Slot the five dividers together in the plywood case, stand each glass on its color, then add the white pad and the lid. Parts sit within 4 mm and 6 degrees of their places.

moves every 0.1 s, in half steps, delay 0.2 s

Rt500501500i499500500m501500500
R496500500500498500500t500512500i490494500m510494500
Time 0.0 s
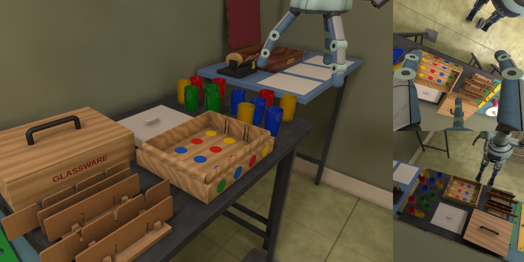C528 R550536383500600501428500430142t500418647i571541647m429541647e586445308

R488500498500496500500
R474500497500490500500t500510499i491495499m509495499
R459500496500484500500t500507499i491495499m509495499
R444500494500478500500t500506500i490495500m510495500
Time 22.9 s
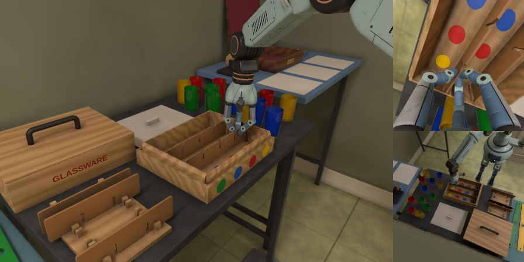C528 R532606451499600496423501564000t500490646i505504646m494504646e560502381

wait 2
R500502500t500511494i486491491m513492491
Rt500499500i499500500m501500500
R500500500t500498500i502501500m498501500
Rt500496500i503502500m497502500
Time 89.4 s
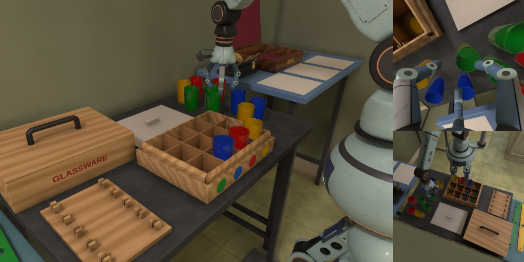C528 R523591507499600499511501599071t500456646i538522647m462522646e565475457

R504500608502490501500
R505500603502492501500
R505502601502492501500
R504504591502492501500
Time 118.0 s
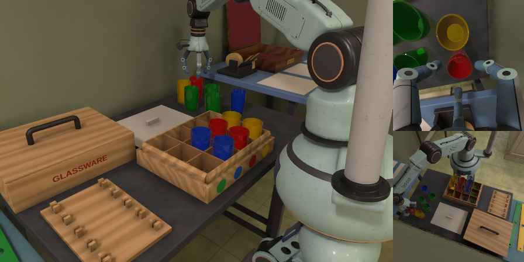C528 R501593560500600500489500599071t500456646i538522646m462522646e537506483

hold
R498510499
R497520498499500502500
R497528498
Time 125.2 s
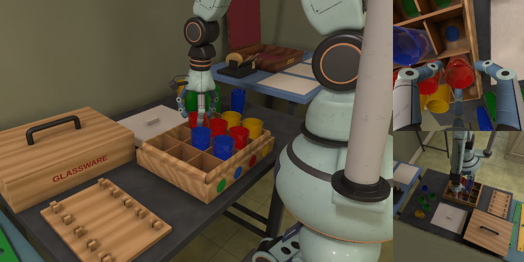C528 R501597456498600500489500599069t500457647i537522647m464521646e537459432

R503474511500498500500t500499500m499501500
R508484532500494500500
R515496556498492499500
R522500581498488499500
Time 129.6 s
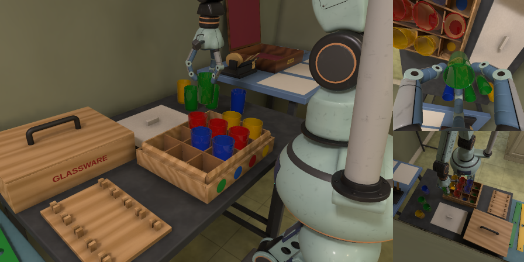C528 R508572478500600502441499580050t500467646i530518646m473516646e552452429

R472500390498478499500
R470500389497476501500
R470500389497476501500
R471500392497476501500i478483490m518489492
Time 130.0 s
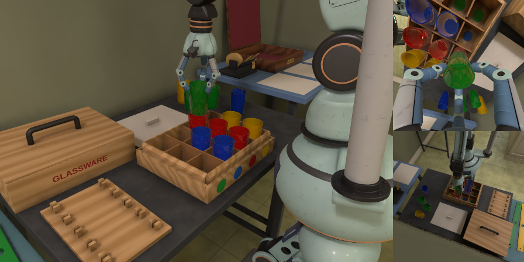C528 R501572451500600501426499567050t500467646i530518646m473516646e555449420

R471500392497478501500
R472500398497478501500
R475502413499480502500
R483516440499488502500
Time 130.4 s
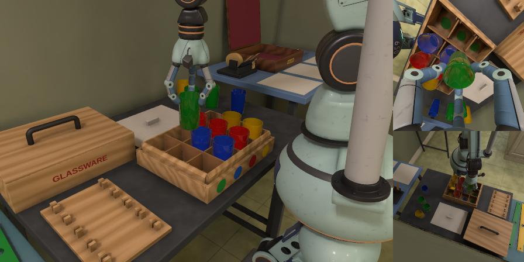C528 R495572428500600501416499554050t500467646i530517646m473516646e556448415

R491528467497494501500
R495534488
R497534496
R498520499
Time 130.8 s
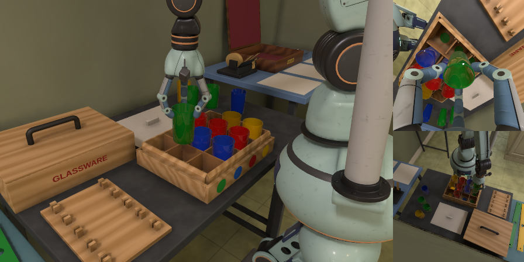C528 R492576416499600500412499547050t500467646i530517646m474516646e552449413

R500506500
hold
hold
R500506500
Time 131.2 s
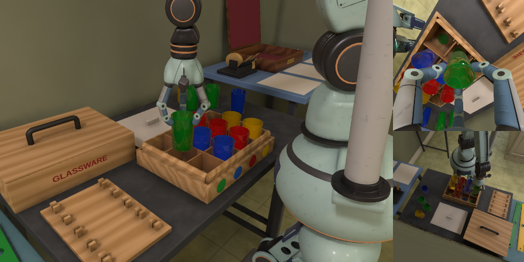C528 R491580416499600500412499547050t500467646i530517646m474516646e548450413

R503516499
R503528499
R500540500
R500550500
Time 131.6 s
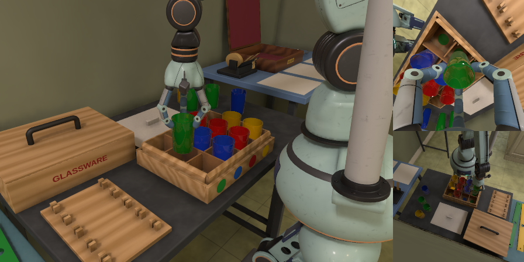C528 R492582416499600500412499547050t500467646i530517646m474516646e547451413

R500554500
R500548500
R502540501
R502528501t501518494m517489493
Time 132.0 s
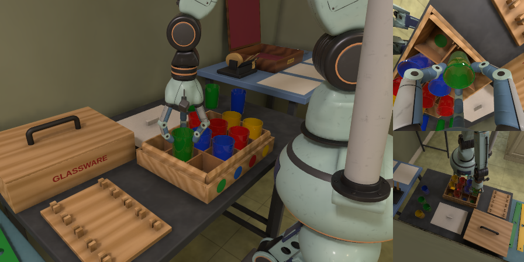C528 R492593416499600500412499547050t500467646i530517646m474516646e538455414

R500514500
R500504500
hold
hold
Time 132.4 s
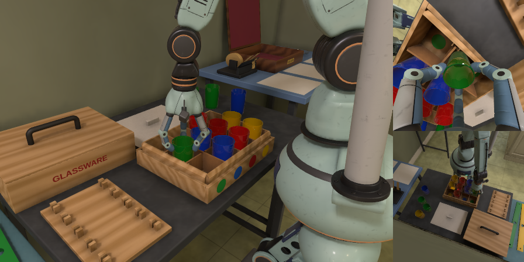C528 R492598416499600500412499547050t500467646i530517646m473516646e532458415

Rt500509497i489491496m508495497
Rt500501500i499500500m501500500
Rt500498500i502501500m498501500
R500500500t500496500i503502500m497502500
Rt500491500i507504500m490505500
R500496500t500491500i507504500
R500484500t500495500i504502500
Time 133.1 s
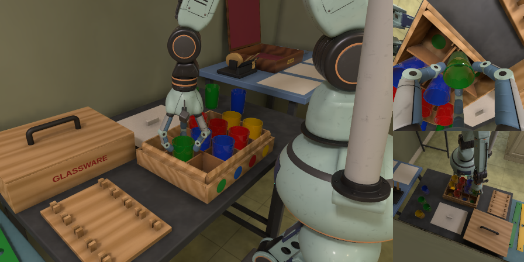C528 R492598416499600500412499547057t500463647i533519647m471518646e532458415

R500472500
R501470503
R500474512
R499484534
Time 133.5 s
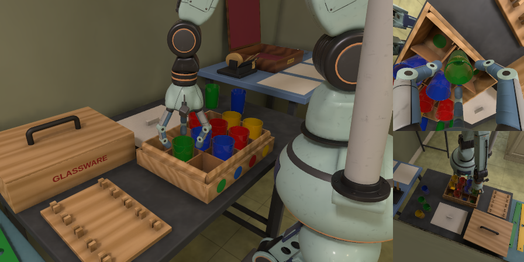C528 R492594416499600500412499547071t500456647i538522647m463522646e535456415

R497494560
R496500585
R497500601
R497500608
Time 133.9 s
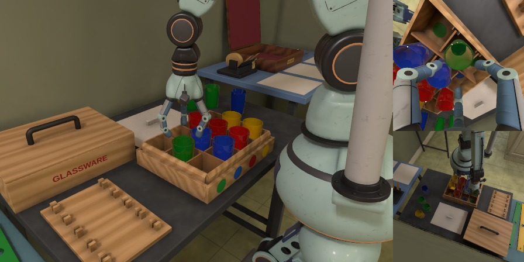C528 R491591426499600500412499547071t500456647i538522647m463522646e538455417

R497500608
R496500610
R494500609
R495500612
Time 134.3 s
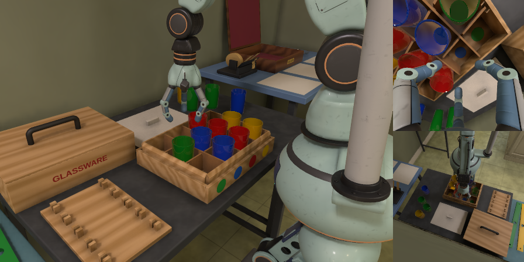C528 R491591446499600499412499547071t500456647i538522647m463522646e537457426

R496500610
R497500608
R496500610
R494500609
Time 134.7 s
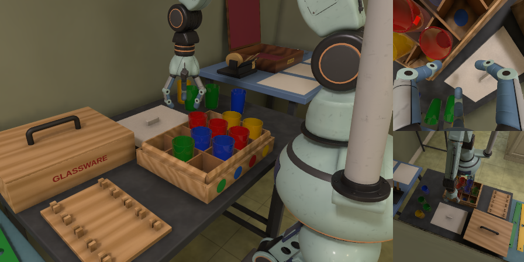C528 R490591470499600499411499546071t500456647i538522647m463522646e535462436

R495500607
R496502610
R496502610
R496500610
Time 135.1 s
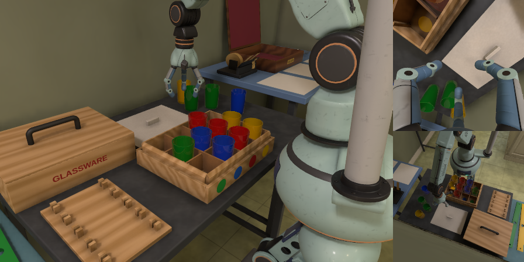C528 R489591497499600500412499547071t500456647i538522647m463522646e533468448

R496500610503500499500
R496500610
R497500608
R496502605
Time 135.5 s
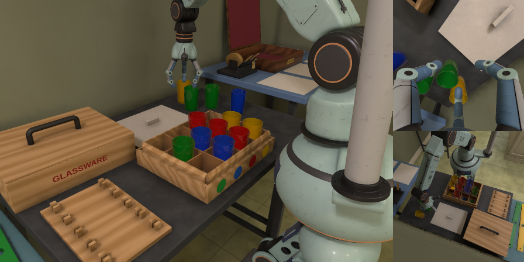C528 R489591518499600500411500547071t500456647i538522647m463522646e531479461

R497504597
R497512571
R496518544
R498512520
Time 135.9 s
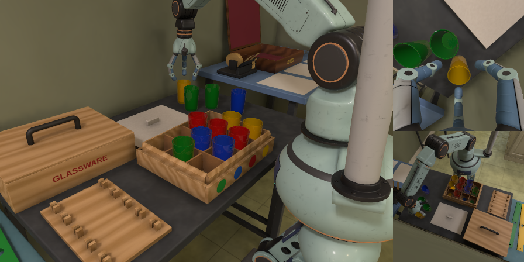C528 R488592542500600500411500546071t500456647i538522647m463522646e531494473

R499504506
hold
hold
R500510500
R500520500
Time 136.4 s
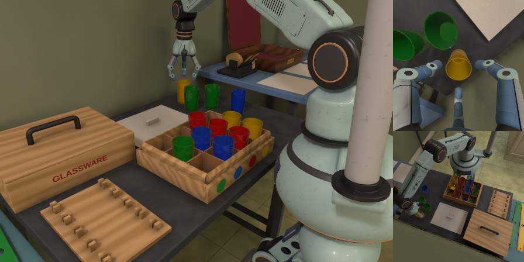C528 R488594546500600500411499546071t500456647i538522647m463522646e530500477

R499524502
R499526502t500506500i495497500m505497501
R500522500t500512500i490494500m510494501
R500516500t500512500i490494500m510494500
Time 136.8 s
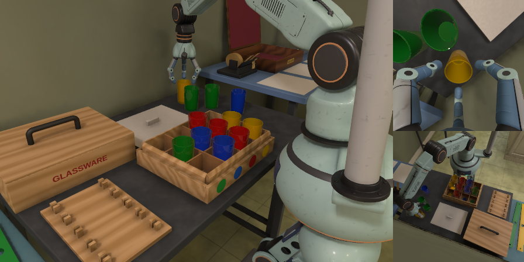C528 R488597546500600501411499546071t500456647i538522647m463522646e530502477

R500508500t500512500i489494500m511494500
Rt500501500i499499500m505497500
Rt500507498i491494497m509495497
Rt500514495i482489493m517490493
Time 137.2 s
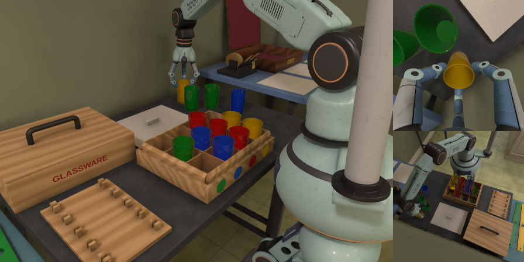C528 R488601546500600501411499546053t500466647i531518647m471517647e530504478

Rt500519492i476486489m522487489
Rt500519493
Ri477486490
Rt500518494m521488491
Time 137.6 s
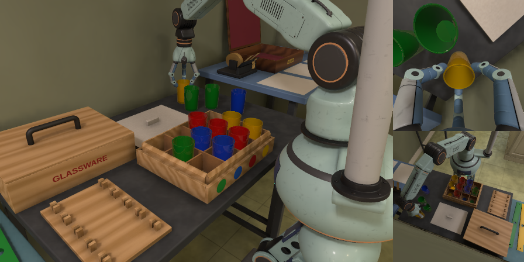C528 R488601546500600501411499546050t500467646i530518646m472516646e530504478

hold
R500498500
R500486500
R500470500
R500448500
R500430500
R500422500
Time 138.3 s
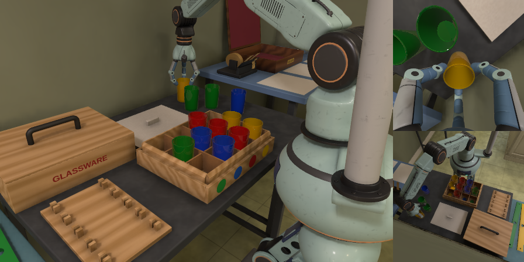C528 R488599546500600501411499546050t500467646i530518646m472516646e530502477

R501424498
R501434494
R504446484500504500500
R513468459500514500500i478485491
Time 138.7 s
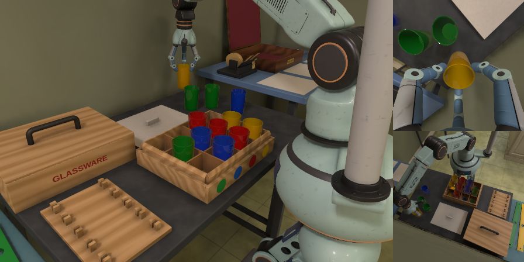C528 R488582546499600501411499546050t500467646i530518646m472516646e532495475

R523486435500522500500
R529496415500528500500
R534498407498534499500
R535498400498536499500
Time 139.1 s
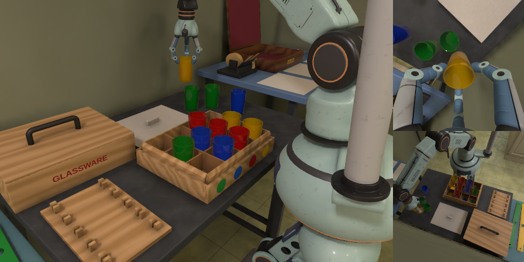C528 R490575538499600501416499554050t500467646i530517647m472516646e534483468

R535498400498534499500
R535500400498534499500
R535500400498534499500
R534500402498534499500
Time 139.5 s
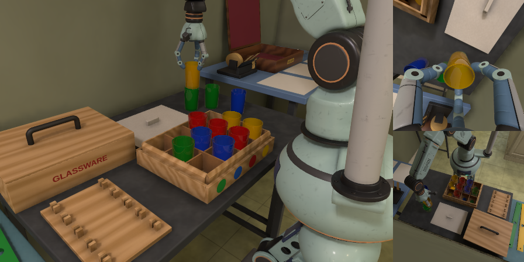C528 R498575517499600501433499574050t500467646i530517647m472516646e540468454

R535500400498534499500
R536498399497534501500
R534500402497534501500
R533506408498532499500
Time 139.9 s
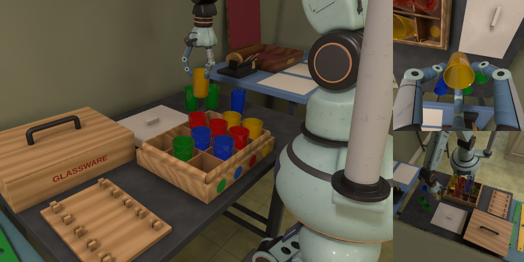C528 R505575496500600501454499589050t500467646i530517647m472516646e546458440

R529512420498528499500
R519520444498520499500
R511524467498512499500
R505516487
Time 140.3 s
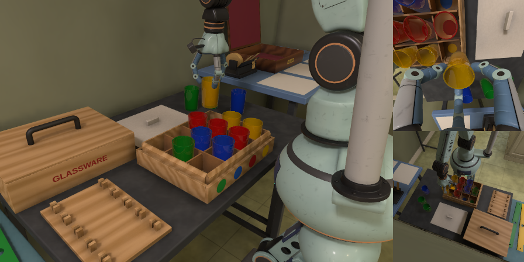C528 R511576478499600501474499597050t500467646i530517647m472516646e552452429

R500506496
hold
hold
R500506500i478484490
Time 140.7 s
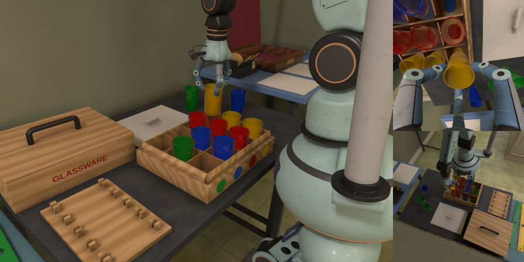C528 R514580471500600501482499598050t500467646i530517647m472516646e552452428

R501516498501500503500
R502530497
R501540498
R500548500
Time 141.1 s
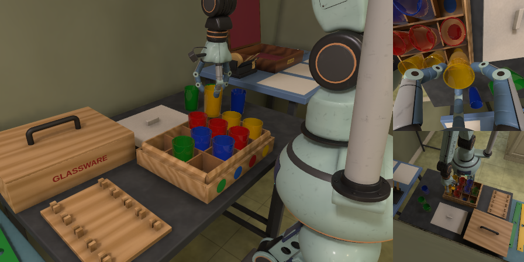C528 R514582471499600501482499598050t500467646i530517647m473516646e551452429

R500552500
R501550498
R500540500
R500528500
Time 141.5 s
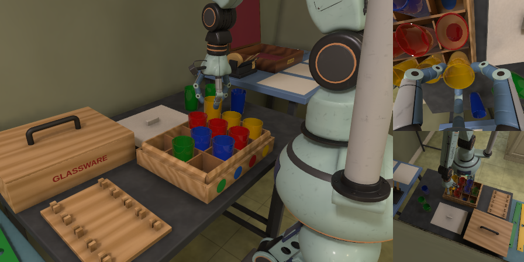C528 R514592471499600501482499598050t500467646i530517647m473516646e546456435

R500516500
hold
hold
Rt500509497i488492496m510493496
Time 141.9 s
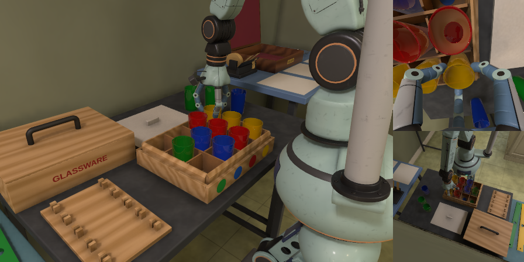C528 R514598471499600501482499598050t500467646i530517647m473516646e542459439

Rt500499500i499500500m500499500
R500500500t500498500i502501500m498501500
Rt500496500i503502500m497502500
Rt500491500i508504500m491505500
R500498500i507504500m491505500
R500486500i504503500m494503500
R500474500i500501500
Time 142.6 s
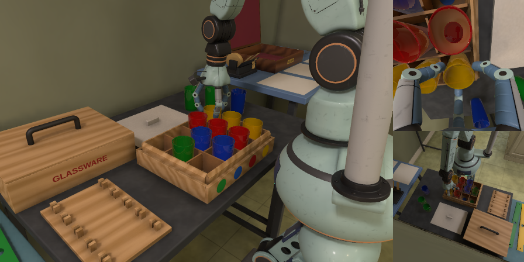C528 R514598471498600501482499598057t500463646i533519647m470518646e542459439

R502470501
R501472507
R500482525
R501494548
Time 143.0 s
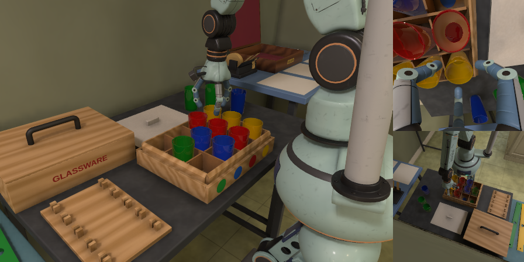C528 R514594471498600501482499598071t500456646i538522647m463521646e545457436

R502500574
R505500594
R505500601
R505500603501500498500
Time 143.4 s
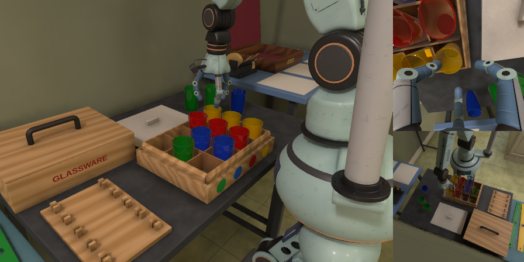C528 R514591481498600501482499598071t500456646i538522647m463521646e545458440

R504500600
R505500601
R506500604
R505500603
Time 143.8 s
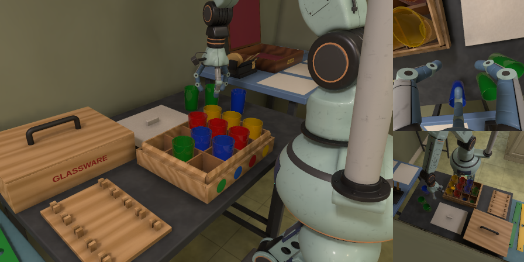C528 R515591503499600500482500598071t500456646i538522647m463521646e544464451

R504502596
R504504587
R503512565
R501518539
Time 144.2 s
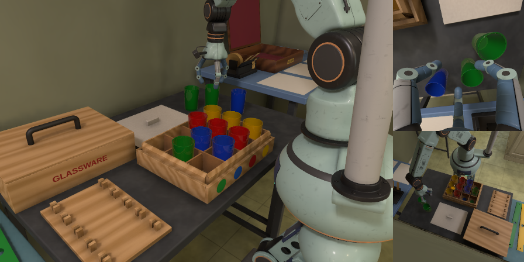C528 R516591525499600500481500598071t500456646i538522647m463521646e544473463

R501514519
R500504504
hold
hold
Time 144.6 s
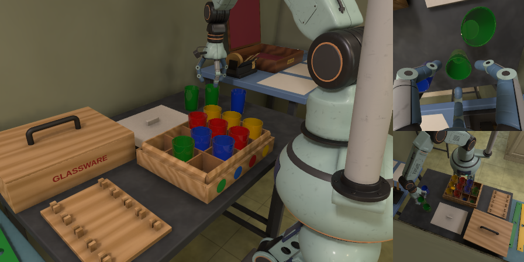C528 R517594535499600500482500598071t500456646i538522647m463521646e544480470

R500510500
R500520500
R501526498
R501526498t500506500i495497500m505497500
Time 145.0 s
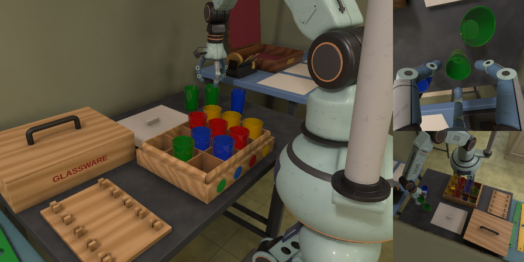C528 R517595535499600501482499598071t500456646i538522647m463521646e544480470

R500522500t500512500i490494500m510494500
R500516500t500512500i489494500m510494500
Rt500512500i489494500m510494500
R500502500t500502499i496498499m503498499
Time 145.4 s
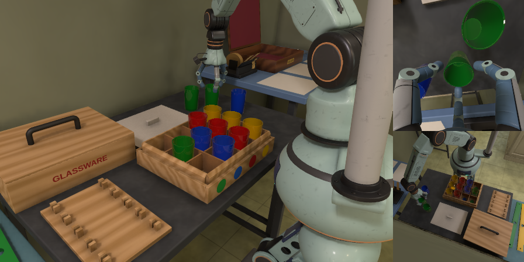C528 R517600535499600501482499598061t500462647i534520647m467519646e543482472

Rt500508497i488492495m512493496
Rt500515494i480487491m520489491
Rt500518494i477487490m523488490
hold
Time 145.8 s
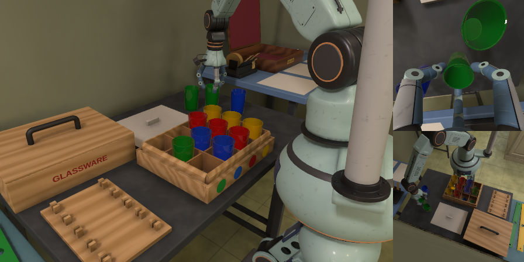C528 R517601535499600501482499598053t500466647i530518648m470517647e543483472

hold
R500486500
R499468497
R498446483500498500500
R497430464500494500500
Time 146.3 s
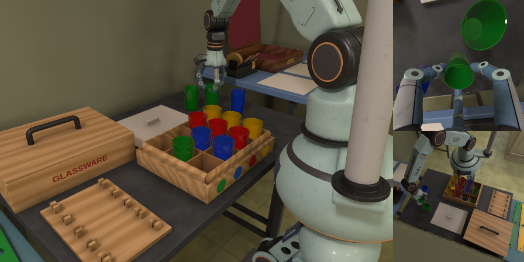C528 R517600535499600501482499598051t500467646i529517647m471516646e543482472

R495424443500488500500
R494430424498484499500
R493434414498482499500
R491438408498482499500
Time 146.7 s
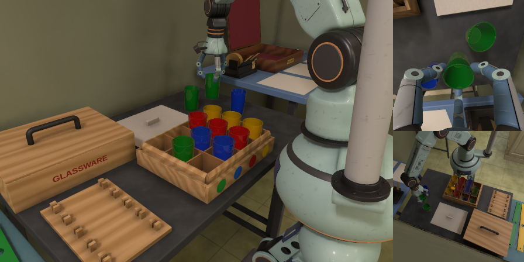C528 R516586528499600501477499597051t500467646i529517647m471516646e545472462

R492454404498482499500
R491470397498480499500
R491484392498478499500
R491494392498478499500
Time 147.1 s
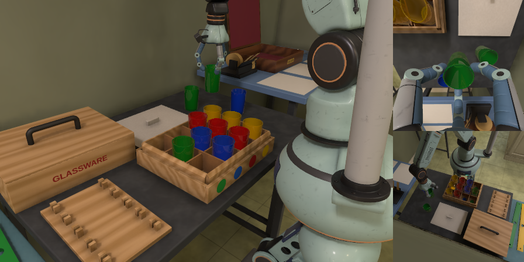C528 R514574508499600501464499593051t500467646i529517647m471516646e548459446

R491500392498478499500
R491500392497478501500
R491500392497478501500
R491500392499478502500
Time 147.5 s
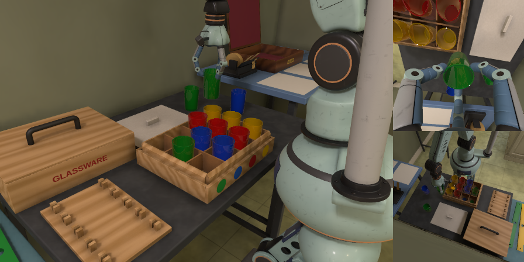C528 R513572485500600501449499586051t500467646i529517647m471516646e552452431

R491500392500478500500
R492500390498478499500
R489500391497480501500
R489500391497478501500
